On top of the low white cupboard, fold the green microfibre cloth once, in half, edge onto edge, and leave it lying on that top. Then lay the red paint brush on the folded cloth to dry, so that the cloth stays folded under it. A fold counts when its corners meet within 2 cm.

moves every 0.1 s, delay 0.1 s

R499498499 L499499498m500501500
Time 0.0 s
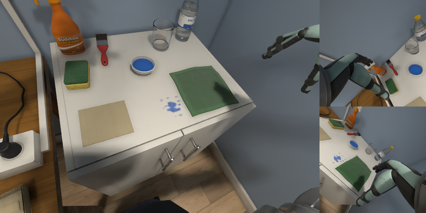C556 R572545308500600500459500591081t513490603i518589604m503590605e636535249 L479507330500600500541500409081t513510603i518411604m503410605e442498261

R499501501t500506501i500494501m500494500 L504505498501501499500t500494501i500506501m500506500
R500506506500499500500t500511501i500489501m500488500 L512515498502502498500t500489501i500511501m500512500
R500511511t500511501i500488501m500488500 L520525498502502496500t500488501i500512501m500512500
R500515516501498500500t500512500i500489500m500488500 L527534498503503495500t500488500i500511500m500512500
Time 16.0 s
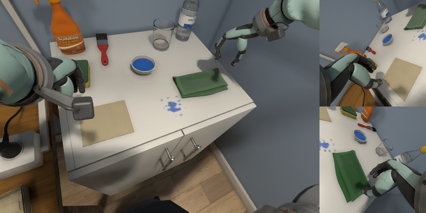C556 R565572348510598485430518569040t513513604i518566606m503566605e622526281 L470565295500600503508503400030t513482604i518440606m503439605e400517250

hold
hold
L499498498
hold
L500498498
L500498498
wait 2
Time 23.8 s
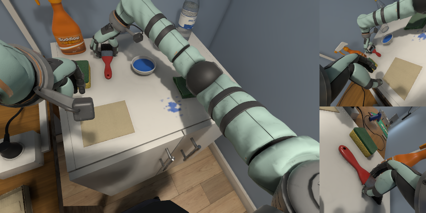C556 R467595365495599512403498474037t513513604i518563605m504563605e541567318 L470565295500600502508502400030t513482604i518440606m503439605e400517250

R500484498501503500500t502522495i500488498m500492498
R504471498500505500500
R510460496500508500500
R517462495500511500500i499487497
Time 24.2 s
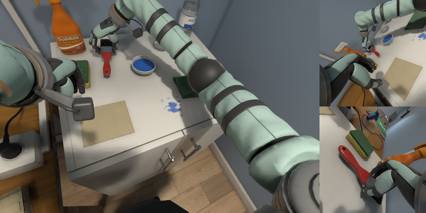C556 R468588365496599513402499478035t513515604i518563605m503562605e542565319 L470565295500600502508502400030t513482604i518440606m503439605e400517249

R522476494500515500500
R528489493500517501500e531510501
R535495491500518501500e537513498
R540497490499518500500
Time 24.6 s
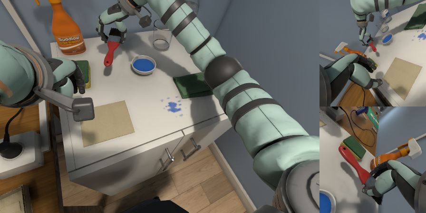C556 R477578363498599514400498500035t513514604i518563605m503562605e554565321 L470565295500600502508502400030t513482604i518440606m503439605e400517250

R543498489499518500500
R543499489499518500500
R542499490499518499500
R542499490500518499500
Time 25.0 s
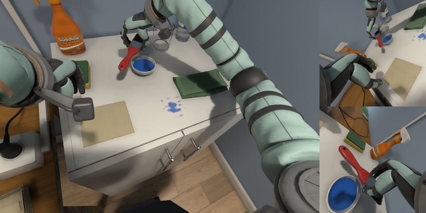C556 R495578359502599514404498528035t513514604i518562605m503562605e574568318 L470565295500600502508502400030t513482604i518440606m503439605e400517250

R542500490500518500500
R543500490499518500500e537496485
R544500490499518499500
R544501490499518499500
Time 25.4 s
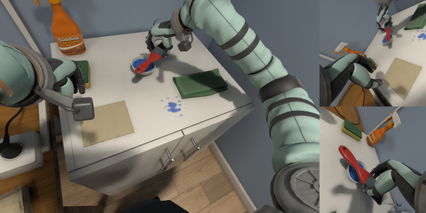C556 R514578355505599513415498553035t513514604i518562605m503562605e593565312 L470565295500600502508502400030t513482604i518440606m503439605e400517250

R544500490500518500500
R545501489500518499500e534486475
R544501489500518499500
R543502490499518500500t500521495
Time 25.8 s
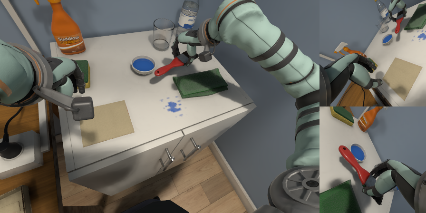C556 R533579350509599511433498574035t513514604i518562605m503562605e610559301 L470564295500600502508502400030t513482604i518440606m503439605e400517250

R541502491499519500500e525485473
R536504492500517499500e519493477
R528508494500513499500
R521514496500509499500
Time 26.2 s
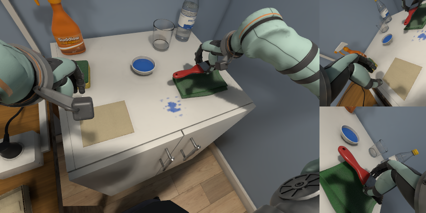C556 R551581346511599508455498589035t512515604i518562605m503562605e621553289 L470565295500600502508502400030t513482604i518440606m503439605e400517250

R515519496
R509520497
R504516498
R501509498
